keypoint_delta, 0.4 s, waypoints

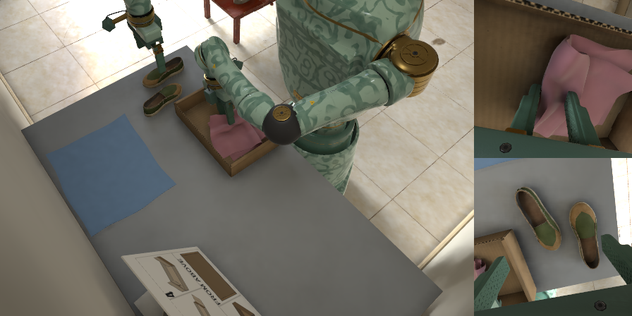R -228 759 802, 1 100 0, -59 1 81, 110. L -12 894 691, 19 95 -24, 58 -31 -76, 30. Base. Camera 926, 2 85 52, 100 -2 0

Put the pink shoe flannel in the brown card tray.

R500500500 L497497505500501499500501499 B500500500
